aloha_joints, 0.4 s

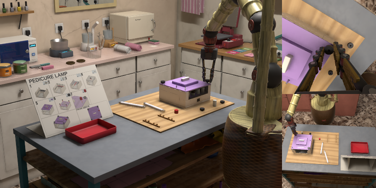R joints 35 21 29 81 1 49 -150, 544 -358 146, 1 0 -100, -91 -41 -1, 25. Torso joints 264. Base. Camera -692 1731 844, 61 -73 -31, -77 -64 0
[0.614, 0.359, 0.500, 1.407, 0.009, 0.863, -2.610, 0.19, 0.264, 0.000, 0.000, 0.000]

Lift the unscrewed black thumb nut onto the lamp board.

[0.572, 0.245, 0.488, 1.483, 0.001, 0.908, -2.287, 0.15, 0.264, 0.000, 0.000, 0.000]
